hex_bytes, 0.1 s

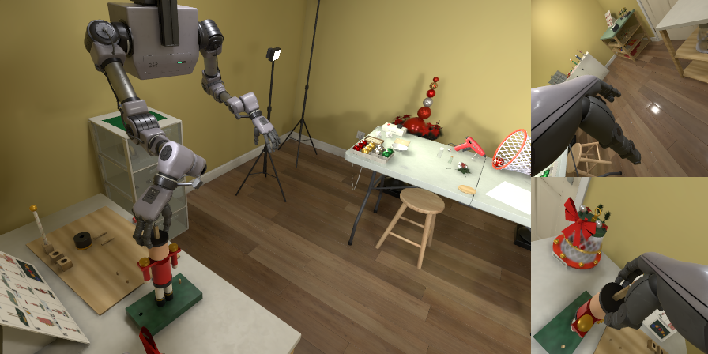R -253 604 657, -4 100 -4, -45 -5 -89, 55, tips 14 7 124, 23 79 125, 5 77 125, -12 43 55, -28 40 50. L 41 659 1387, 15 99 1, -64 9 76, 96, tips 15 12 123, 26 -105 124, 5 -106 125, -16 -106 122, -40 -102 103. Base. Camera 898, 4 51 86, 100 -7 0

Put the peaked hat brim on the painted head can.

8008008008008008006928017EC80080080D800800814801800800800800800800800800800800800800000800800800800800800800800800800800800800800800800800800
